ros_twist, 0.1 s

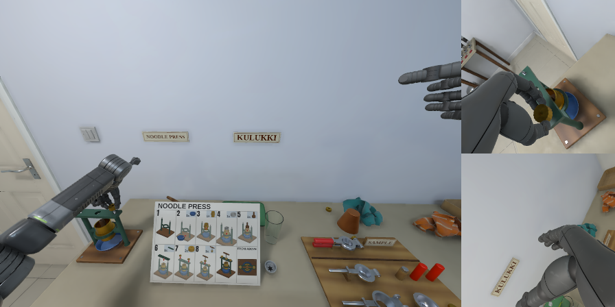R 354 -298 695, 87 45 -21, 43 -89 -15, 96, tips 15 -12 123, 21 106 124, 4 106 125, -13 107 122, -28 104 102. L 561 491 248, 0 -1 -100, -19 -98 1, 23, tips 15 -26 124, 24 -64 125, 7 -65 125, -10 -43 56, -22 -41 51. Base. Camera 85 2 693, 91 2 -40, 2 -100 0

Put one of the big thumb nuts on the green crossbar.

right_twist: {linear: {x: 0.003, y: -0.001, z: -0.001}, angular: {x: 0.00, y: 0.00, z: 0.00}}
right_gripper: {position: 0.096}
right_thumb: {thumb_x: 0.000, thumb_y: 0.000, thumb_z: 0.000}
right_index: {index_x: 0.000, index_y: 0.000, index_z: 0.000}
right_middle: {middle_x: 0.000, middle_y: 0.000, middle_z: 0.000}
right_ring: {ring_x: 0.000, ring_y: 0.000, ring_z: 0.000}
right_little: {little_x: 0.000, little_y: 0.000, little_z: 0.000}
left_twist: {linear: {x: 0.002, y: 0.005, z: 0.000}, angular: {x: 0.00, y: 0.00, z: 0.00}}
left_gripper: {position: 0.009}
left_thumb: {thumb_x: 0.000, thumb_y: 0.000, thumb_z: 0.000}
left_index: {index_x: 0.000, index_y: 0.000, index_z: 0.000}
left_middle: {middle_x: 0.000, middle_y: 0.000, middle_z: 0.000}
left_ring: {ring_x: 0.000, ring_y: 0.000, ring_z: 0.000}
left_little: {little_x: 0.000, little_y: 0.000, little_z: 0.000}
cmd_vel: {linear: {x: 0.000, y: 0.000}, angular: {z: 0.00}}
